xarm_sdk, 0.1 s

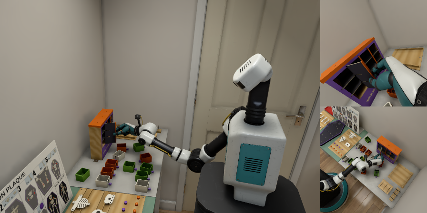R 704 -285 139, 79 46 -41, 51 -86 4, 0, tips 15 39 124, 23 52 125, 6 52 125, -10 43 56, -22 42 51. Base. Camera 134 800 831, 25 -89 -39, -96 -29 5
arm.set_servo_cartesian([704.1, -284.6, 139.2, 174.8, -66.0, 35.6])
arm.set_gripper_position(0)
arm.move_thumb(14.9, 39.0, 123.8)
arm.move_index(23.5, 52.2, 125.2)
arm.move_middle(6.5, 52.5, 125.0)
arm.move_ring(-9.8, 43.3, 55.7)
arm.move_little(-21.9, 41.7, 50.9)
base.move(0.0, 0.0, 0.0)

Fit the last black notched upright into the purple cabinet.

arm.set_servo_cartesian([702.5, -280.8, 138.7, 175.1, -65.9, 30.8])
arm.move_thumb(16.0, 50.1, 119.9)
arm.move_index(21.7, 46.5, 123.0)
arm.move_middle(5.5, 46.2, 122.1)
arm.move_ring(-9.9, 43.6, 55.5)
arm.move_little(-21.5, 41.7, 50.9)
base.move(0.1, 0.0, 0.0)
